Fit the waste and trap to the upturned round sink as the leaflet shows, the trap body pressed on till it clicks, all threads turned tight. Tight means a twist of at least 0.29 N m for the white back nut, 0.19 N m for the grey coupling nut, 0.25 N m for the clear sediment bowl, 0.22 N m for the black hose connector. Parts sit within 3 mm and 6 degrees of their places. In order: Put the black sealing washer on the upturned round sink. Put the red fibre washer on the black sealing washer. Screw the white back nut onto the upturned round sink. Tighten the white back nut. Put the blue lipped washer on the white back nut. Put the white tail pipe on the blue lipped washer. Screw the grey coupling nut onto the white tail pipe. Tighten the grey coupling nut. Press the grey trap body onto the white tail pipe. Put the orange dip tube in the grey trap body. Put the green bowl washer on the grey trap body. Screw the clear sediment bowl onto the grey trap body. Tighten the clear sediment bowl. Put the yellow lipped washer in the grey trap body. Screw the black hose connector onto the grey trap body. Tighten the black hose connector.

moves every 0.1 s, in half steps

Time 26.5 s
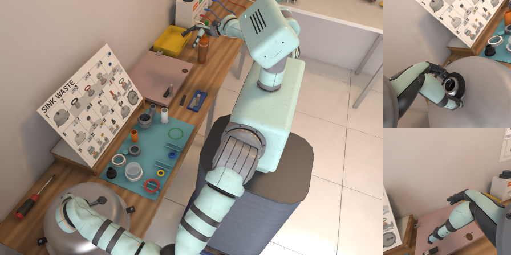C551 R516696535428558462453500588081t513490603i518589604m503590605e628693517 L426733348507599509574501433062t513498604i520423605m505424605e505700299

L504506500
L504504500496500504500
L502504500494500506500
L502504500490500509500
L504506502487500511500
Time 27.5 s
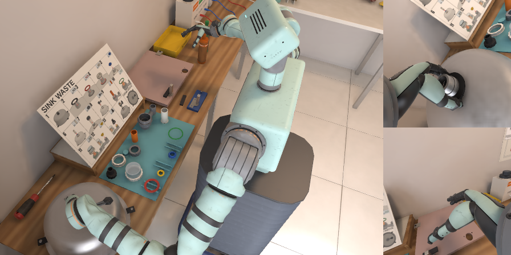C551 R516696535428558462453500588081t513490603i518589604m503590605e628694517 L427739348500600500574500433062t513498604i520423605m505424605e508703299

hold
hold
hold
Lt501495500i499502500m500502500
Lt500499500i500499500m500500501
Lt500501500m500499500
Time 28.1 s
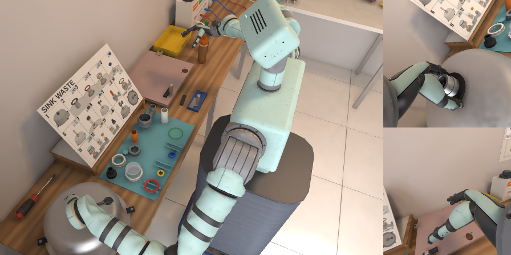C551 R516696535428558462453500588081t513490603i518589604m503590605e628694517 L427739348499600501574501433063t513499604i520422605m505424605e508703299

Lt500501500i500498500m500498500
Lt500502500i500498500m500497500
Lt500503500i500497500m500496500
Lt500507500i500494500m500491500
Lt499505500i500495500m501490500
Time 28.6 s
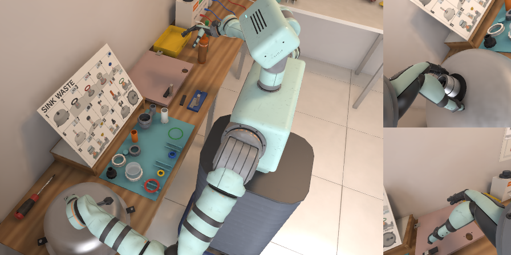C551 R516696535428558462453500588081t513490603i518589604m503590605e628694517 L427739348500600501574501433074t513505604i520417605m505419605e508703299

Lm501491500
Lm501494500
Li500501500
hold
L500488498m500500501
L500472498m500501501
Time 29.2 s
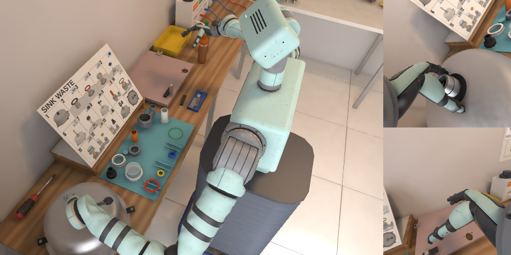C551 R516696535428558462453500588081t513490603i518589604m503590605e628694517 L427738348500600500574500433080t512506604i520416605m506411605e508703299

L502454500m500504500
L502440500e489478489
L502450498m500503500
L502476498
L502492500
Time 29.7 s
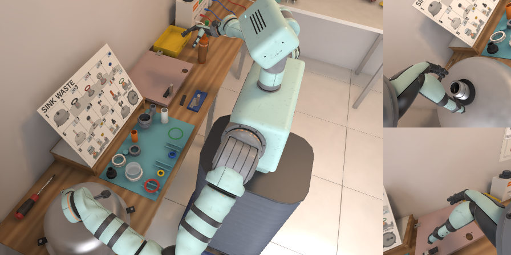C551 R516696535428558462453500588081t513490603i518589604m503590605e628694517 L427727348500600500574500433078t512506604i520416605m506415605e505698297

hold
hold
L527492517500514500500t500499500m500501500
L556488537500526500500
L572502548502532500500
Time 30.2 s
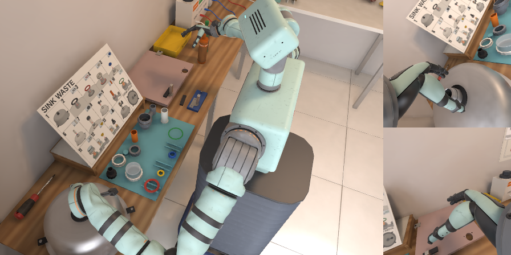C551 R516696535428558462453500588081t513490603i518589604m503590605e628694517 L432726352500600500567500426077t512505604i520416605m506416605e507697296

L579522554502536500500
L583534556500536500500e526530505
L583538558500536500500e525532511
L581538556502536498500e521530513
L581536556502538498500e519528513
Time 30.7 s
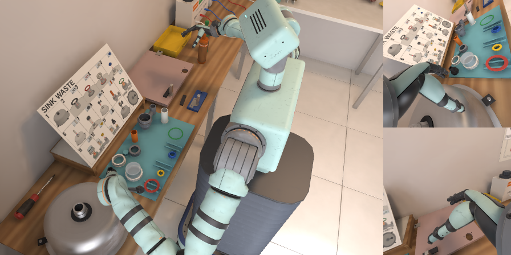C551 R516696535428558462453500588081t513490603i518589604m503590605e628693517 L456737370499600501536501407076t512505604i520416605m506416605e514705297

L581538556502538498500e515530517
L581536556502536498500e515530521
L581538556500536498500
L577540552500536500500
L562542543502528500500
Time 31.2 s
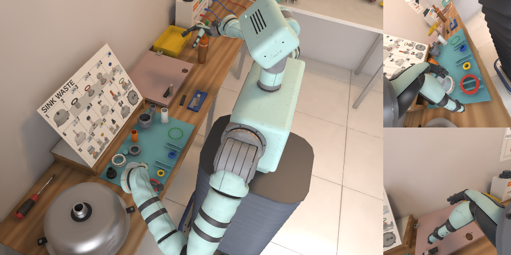C551 R516696535428558462453500588081t513490603i518589604m503590605e628694517 L476747384500600501505501400076t512505604i520416605m506416605e518713303

L544542532502518498500
L525526515500510498500
hold
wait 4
L500498498
hold
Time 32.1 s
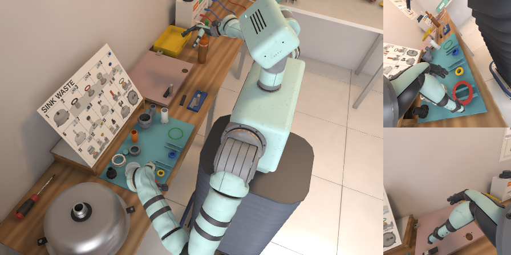C551 R516696535428558462453500588081t513490603i518589604m503590605e628694517 L482753388501600501496501400076t512505604i520416605m506416605e520716306

hold
L500516498500500502500e514512509
L500536498498500502500
L502542498
L502538500
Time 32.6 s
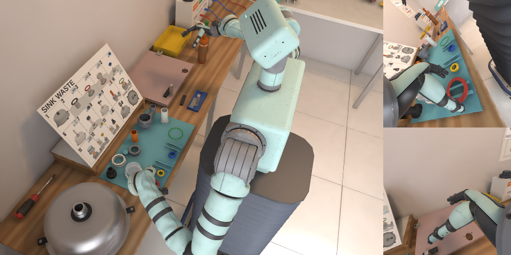C551 R516696535428558462453500588081t513490603i518589604m503590605e628694517 L482761388500600500496500400076t512505604i520416605m506416605e522719308

L500528500
L500518498
L502508498
hold
hold
Lt500496500i500504500m500503500
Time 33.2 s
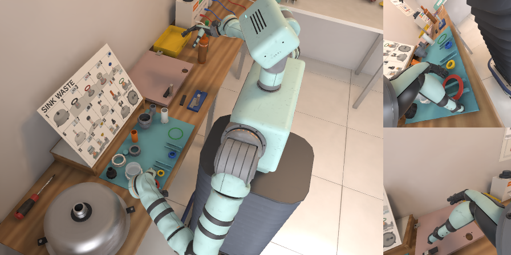C551 R516696535428558462453500588081t513490603i518589604m503590605e628694517 L482765388500600500496500400076t512505604i520416605m506416605e524720309

L500498498t500493500i500506500m500505500
Li500506500
Lt500494500i500506500m500505500
Lt500493500i500506500m500505500
Lt500493500i500506500m500505500
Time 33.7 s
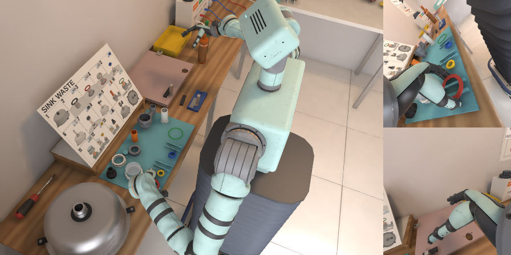C551 R516696535428558462453500588081t513490603i518589604m503590605e628694517 L482765388500600500496500400059t512496604i520425605m506424605e524720309

Lt500498500i500501500m500505500
Lm500505500
Lt500496501i500502501m500501500
Lt500491500i500505500m500502499
L502496498t501488500i500506500
L502484498m500503500
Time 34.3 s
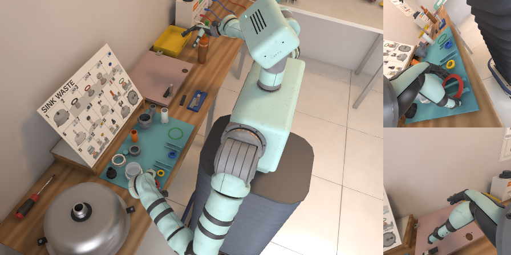C551 R516696535428558462453500588081t513490603i518589604m503590605e628694517 L482765388500600500496500400057t512495604i520426605m506426605e524720309

L500470498t501490500
L500458500m500504500e488492493
L500456500t501491500
L500470498
hold
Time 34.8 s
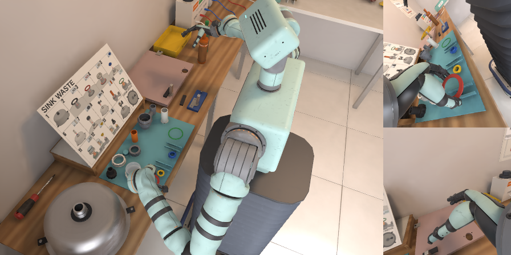C551 R516696535428558462453500588081t513490603i518589604m503590605e628694517 L482756388500600500496500400056t513494604i521426605m506426605e521718307

L502496498
hold
L500492498500498500500
L489468489500490500500
L473440479500478498500
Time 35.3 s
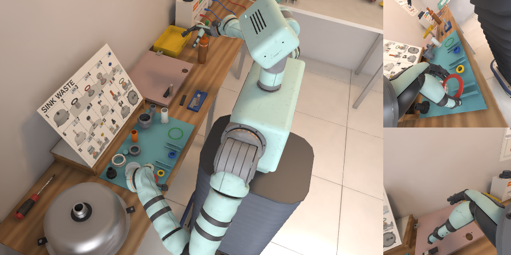C551 R516696536428558462453500588081t513490603i518589604m503590605e628694517 L480752387500600500502500400056t513494604i521426605m506426605e520716305

L458430468500472496500e477468475
L444432459500470494500e475464475
L434440453500468494500e477462475
L431448448500468496500e479464475
L429456446502468496500e483466479
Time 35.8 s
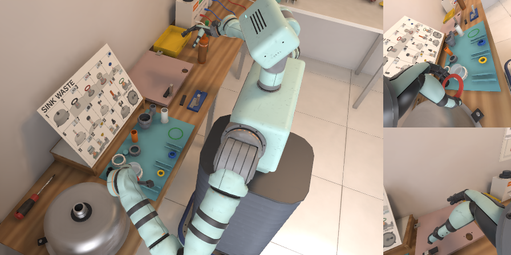C551 R516696535428558462453500588081t513490603i518589604m503590605e628694517 L465736376505600501528500404056t513494604i521426605m506426605e514706298

L425460444502466496500e483470483
L425464444500466498500e483472487
L425468442500468498500e482474491
L425468442502468496500e480476495
L423470442502468498500
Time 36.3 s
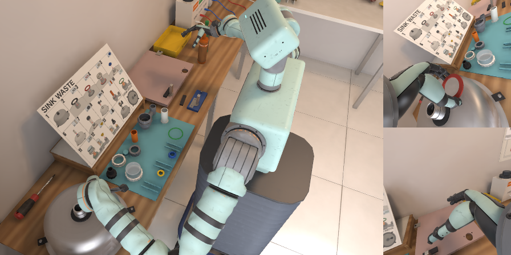C551 R516696535428558462453500588081t513490603i518589604m503590605e628694517 L444727360508600505557500418056t513494604i521426605m506426605e509698295

L425476444502468498500
L429484446502470498500
L448506459500480500500
L469526476498490500500
L489520489
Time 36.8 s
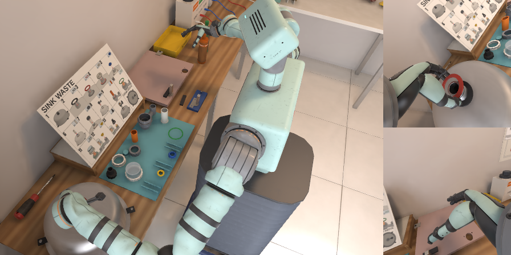C551 R516696535428558462453500588081t513490603i518589604m503590605e628694517 L427727348509599509573499432056t513494604i521426605m506426605e504696297

L498506498500498502500
hold
hold
hold
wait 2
L504496500
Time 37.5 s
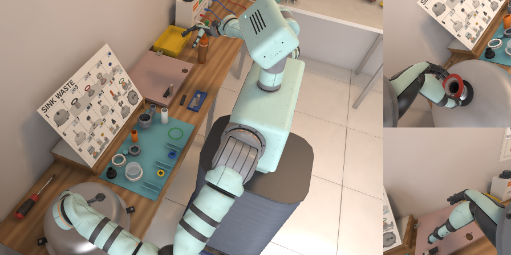C551 R516696535428558462453500588081t513490603i518589604m503590605e628694517 L427728348509599509574499433056t513494604i521426605m506426605e504697297

hold
hold
hold
L500512500
L500526500
L502524500
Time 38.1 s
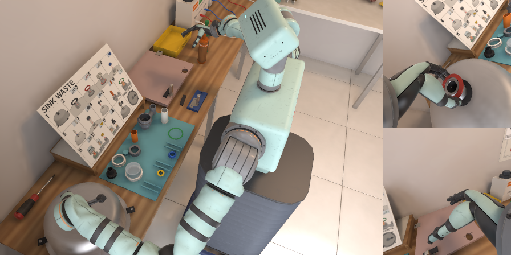C551 R516696535428558462453500588081t513490603i518589604m503590605e628694517 L427730348509599509574500433056t513494604i521426605m506426605e504698298

L502514498
L502508498e504512508
L504504500
L504504502498500502500
L502504500496500504500
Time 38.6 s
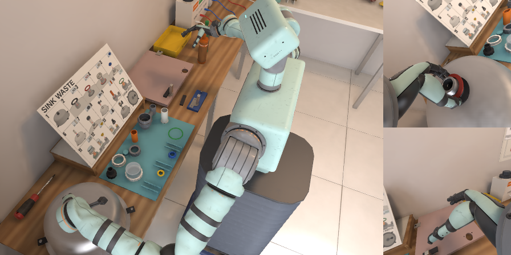C551 R516696535428558462453500588081t513490603i518589604m503590605e628694517 L427734348508599508574499433056t513494604i521426605m506426605e505701299

L502504500492500508500
L504506502489500511500t499491500i498506500
L504506500491500510500
L504504500494500506500
L502506500
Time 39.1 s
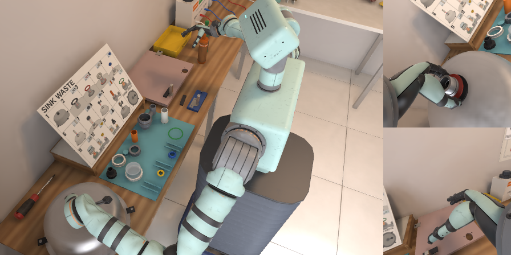C551 R516696535428558462453500588081t513490603i518589604m503590605e628694517 L427737348501600501574500433056t512495604i519426605m506426605e507702299

L500508500
hold
L502500498
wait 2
Lt501493500i500504500m500502500
Lt500498500i500501500m500501500
L502498498t500501500i500499500m500499500
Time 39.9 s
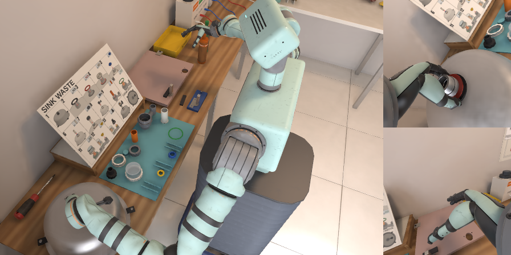C551 R516696535428558462453500588081t513490603i518589604m503590605e628694517 L427738348501600500574500433057t511495604i519425605m506425605e507703299

Lt500501500i500499500m500499500
Lt500502500i500498500m500498500
Lt500502500i500497500m500497500
Lt500506500i500494500m500494500
Lt501506500i500493500m500494500
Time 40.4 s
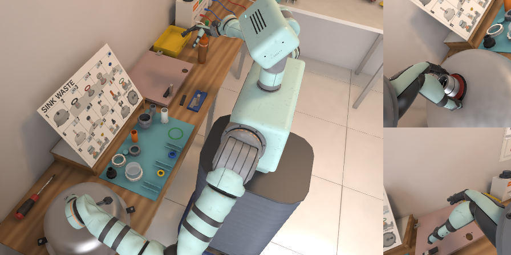C551 R516696535428558462453500588081t513490603i518589604m503590605e628694517 L427738348501600500574500433067t511500604i520420605m506421605e507703299

Li500496500m500496500
Li500499500m500499500
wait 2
L502494500
L502480500
L502462500
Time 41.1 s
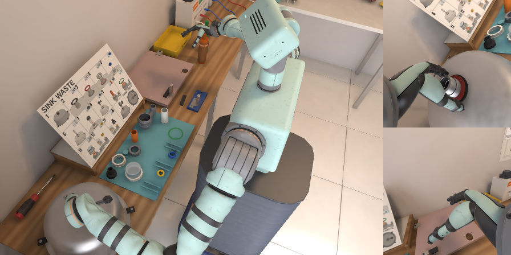C551 R516696535428558462453500588081t513490603i518589604m503590605e628694517 L427736348501600500574499433072t512503604i520418605m506418605e507702299

L502446498
L502442498
L500462500
hold
hold
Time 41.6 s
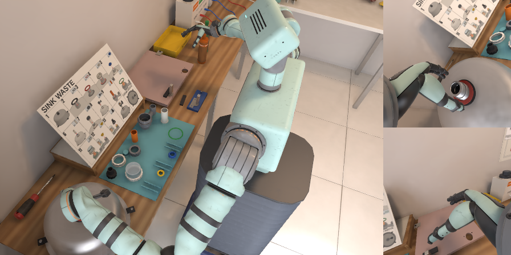C551 R516696535428558462453500588081t513490603i518589604m503590605e628694517 L427727348501600500574500433072t512503604i520418605m506418605e505696296

hold
L506460504499492512500t500497500i500504500m500503500e508498492
L509424510501484522500t501494501i500504501e513490485
L511408515503480526500t501478501i500511502m500511500e511486483
L511402515505478528500t500495500i500503500m500503500e505484486
